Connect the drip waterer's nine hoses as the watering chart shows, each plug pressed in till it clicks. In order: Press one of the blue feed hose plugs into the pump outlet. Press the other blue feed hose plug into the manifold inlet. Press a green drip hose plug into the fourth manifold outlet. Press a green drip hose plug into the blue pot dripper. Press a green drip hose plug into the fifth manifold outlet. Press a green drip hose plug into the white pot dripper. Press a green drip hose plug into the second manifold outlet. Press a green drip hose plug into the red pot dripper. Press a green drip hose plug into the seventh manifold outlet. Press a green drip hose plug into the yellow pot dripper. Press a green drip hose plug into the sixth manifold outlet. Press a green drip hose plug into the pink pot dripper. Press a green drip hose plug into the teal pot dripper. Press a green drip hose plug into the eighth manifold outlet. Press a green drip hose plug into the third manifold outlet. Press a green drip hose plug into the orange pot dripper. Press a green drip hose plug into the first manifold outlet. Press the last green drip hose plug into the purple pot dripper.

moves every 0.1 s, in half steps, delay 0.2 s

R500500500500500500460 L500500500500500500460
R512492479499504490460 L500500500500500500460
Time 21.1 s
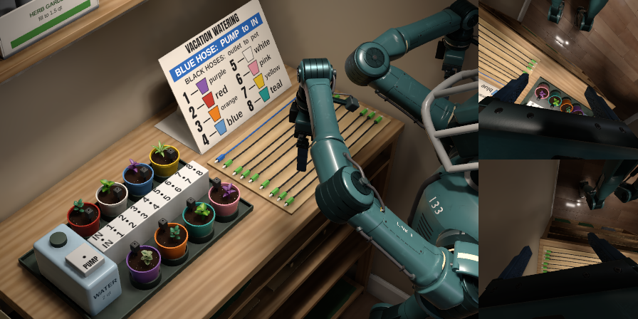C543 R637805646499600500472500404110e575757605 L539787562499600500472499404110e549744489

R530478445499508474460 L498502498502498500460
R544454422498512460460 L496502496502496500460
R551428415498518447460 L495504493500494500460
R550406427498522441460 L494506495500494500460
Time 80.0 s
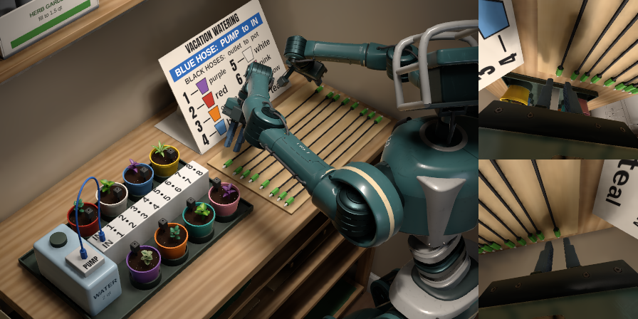C543 R559853709534585541423500563021e610796659 L496852635466584458578500437022e517789585

R518524518520502484500 L488524485482502516500
R516528518518502484500 L490530485480502516500
R512526515513502487500 L493528491485502512500
R507526507509500493500 L495526493
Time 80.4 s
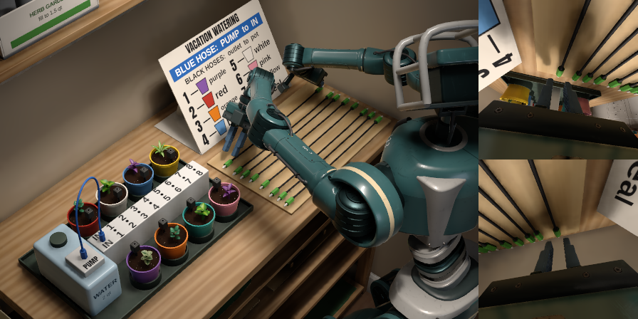C543 R562857712542576549424500565021e608799657 L494857632459576450577500436022e521793588

R504526504506500497500 L498526496498500504500
R502522502 L498520498498500502500
R500514500 L500516500
R500506500
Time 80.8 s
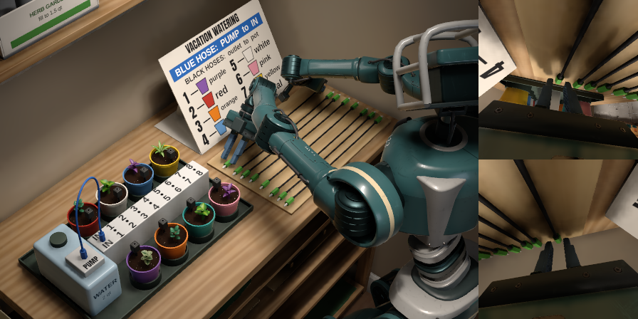C543 R563862713545572553424500565021e605803654 L493862631456572447577500436022e525798590

hold
hold
R502504502 L498504500
R504508504 L496508498
hold
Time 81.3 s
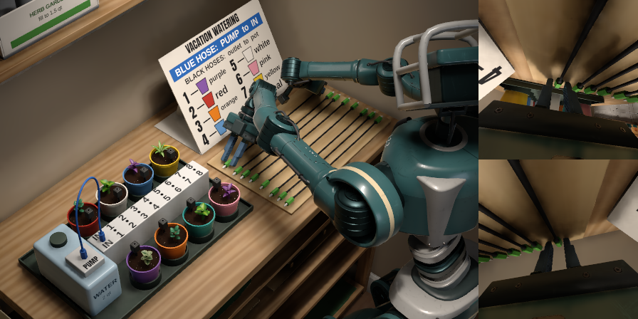C543 R563863713545572553424500565021e605804654 L493863631456572447577500436022e525799590

hold
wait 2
R498500500498500500479 L502502500500500500479
R496498498 L504498502
L504498504
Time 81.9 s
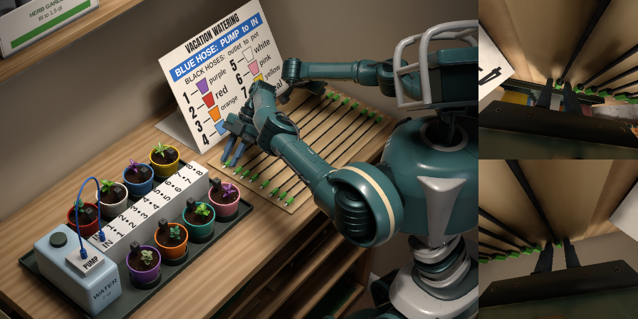C543 R564864714545572553424500565021e605804654 L493863631456572447577500436021e525799590

L502496502
R500488500498500502500 L500490500502500498500
R498476498496500504500 L496480498507498495500
R495462491491502507500 L498462500513498489500
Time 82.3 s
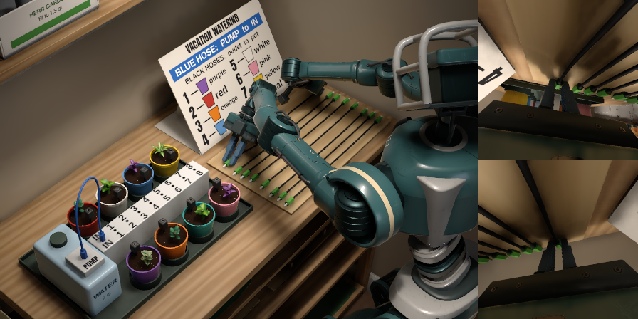C543 R563864714545573552424500565013e605803654 L494863632456572447577500436014e525798590

R490454483489506511500 L502448502518496486500
R486454476484508514500 L501446506522494482500
R483462470482508516500 L501452506524492478500
R479468468484510516500 L501456508527490477500
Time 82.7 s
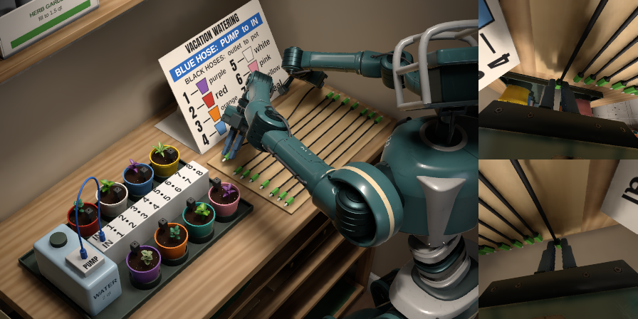C543 R561854710540581544426500567013e608797657 L493853632465583457578501438014e515788583

R479474468484512516500 L499458508528490479500
R479474468484512516500 L499458510530490479500
R477474469484512516500 L499458510528490479500
R477474469484512516500 L499456512528490481500
